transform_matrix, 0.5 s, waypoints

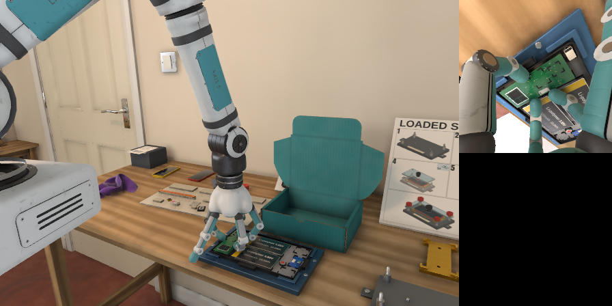R 449 -215 21, 1 0 -100, -24 -97 0, 38, tips 0 -27 133, 108 -35 134, 15 22 133, -15 22 133, -107 -34 135. Base. Camera -210 -449 442, 91 32 -27, 32 -95 -4
matrix: 0.971 -0.238 0.005 0.449 -0.238 -0.971 0.003 -0.215 0.004 -0.004 -1.000 0.021; gripper: 0.038; thumb: 0.000 -0.027 0.133; index: 0.108 -0.035 0.134; middle: 0.015 0.022 0.133; ring: -0.015 0.022 0.133; little: -0.107 -0.034 0.135
base: 0.000 0.000 0.000

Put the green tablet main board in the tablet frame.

matrix: 0.971 -0.238 0.004 0.449 -0.238 -0.971 0.002 -0.215 0.004 -0.003 -1.000 0.021; gripper: 0.045; thumb: 0.000 -0.031 0.133; index: 0.113 -0.037 0.130; middle: 0.018 0.025 0.133; ring: -0.018 0.025 0.133; little: -0.113 -0.037 0.129
